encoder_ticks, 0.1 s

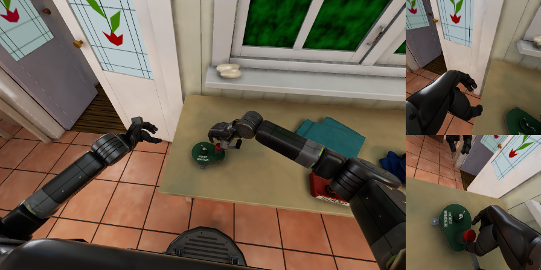R joints 56 25 -74 88 55 -52 6, 489 -2 92, 0 0 -100, 59 81 0, 29, tips 15 15 124, 16 75 126, 7 44 70, -10 41 61, -21 39 55. L joints 4 49 -20 125 15 -60 95, 453 246 164, 39 -51 -77, -79 -61 0, 43, tips 15 -18 124, 24 -76 125, 6 -75 125, -10 -40 66, -22 -39 60. Torso joints 335. Base. Head 7 51. Camera 74 10 680, 61 8 -79, 12 -99 0
2685,2335,1207,3048,2678,1462,2113,29,15,15,124,16,75,126,7,44,70,-10,41,61,-21,39,55,2090,2602,1824,3467,2223,1367,3134,43,15,-18,124,24,-76,125,6,-75,125,-10,-40,66,-22,-39,60,335,0,0,2048,2127,2628

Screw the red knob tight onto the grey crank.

2682,2319,1204,3046,2662,1458,2128,17,15,17,124,15,75,126,7,43,73,-10,41,64,-21,39,58,2090,2602,1824,3466,2223,1367,3134,43,15,-18,124,24,-76,125,6,-76,125,-10,-40,66,-22,-39,59,335,0,0,2048,2126,2628
